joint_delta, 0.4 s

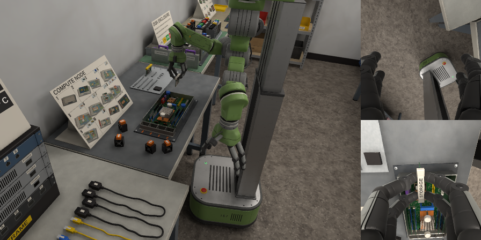R joints -23 -36 71 81 107 164 -38, 364 -73 141, -4 0 -100, -98 21 3, 6, tips 19 -11 146, 18 11 147, -18 11 146, -18 -11 146. L joints 85 -15 76 55 68 -157 127, 114 607 179, 0 0 -100, 81 -58 0, 126, tips 18 74 147, 18 -74 147, -18 -74 147, -18 74 147. Torso joints 757. Base. Camera 197 1362 863, 8 -81 -58, -99 -13 4

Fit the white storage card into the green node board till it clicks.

R339510451535510509657494t500515493i500479489m500481491r500518491 L500499501500501500501500 B500500500
